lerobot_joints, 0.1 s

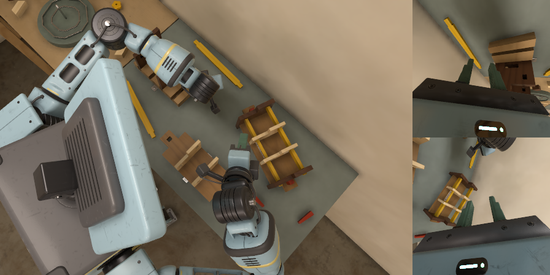R joints 99 45 -40 128 76 -88 112, 465 -138 384, 61 49 -63, 33 56 76, 36. L joints 122 21 -108 95 -106 92 -42, 555 149 153, 32 38 -87, -88 47 -12, 35. Torso joints 452. Base. Camera 289 -210 1137, 14 19 -97, 81 -59 0
{"right_j1.pos": 98.8, "right_j2.pos": 45.3, "right_j3.pos": -39.9, "right_j4.pos": 128.2, "right_j5.pos": 76.0, "right_j6.pos": -87.7, "right_j7.pos": 112.3, "right_grip.pos": 33, "left_j1.pos": 122.3, "left_j2.pos": 20.9, "left_j3.pos": -107.5, "left_j4.pos": 95.1, "left_j5.pos": -105.8, "left_j6.pos": 92.4, "left_j7.pos": -42.1, "left_grip.pos": 32, "t1.pos": 452.2, "forward.pos": 0.0, "left.pos": 0.0, "turn_left.pos": 0.0}

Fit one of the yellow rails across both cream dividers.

{"right_j1.pos": 98.8, "right_j2.pos": 45.3, "right_j3.pos": -39.9, "right_j4.pos": 128.3, "right_j5.pos": 76.1, "right_j6.pos": -87.8, "right_j7.pos": 112.3, "right_grip.pos": 33, "left_j1.pos": 119.8, "left_j2.pos": 22.6, "left_j3.pos": -108.4, "left_j4.pos": 87.1, "left_j5.pos": -106.5, "left_j6.pos": 90.5, "left_j7.pos": -42.7, "left_grip.pos": 32, "t1.pos": 452.2, "forward.pos": 0.0, "left.pos": 0.0, "turn_left.pos": 0.0}
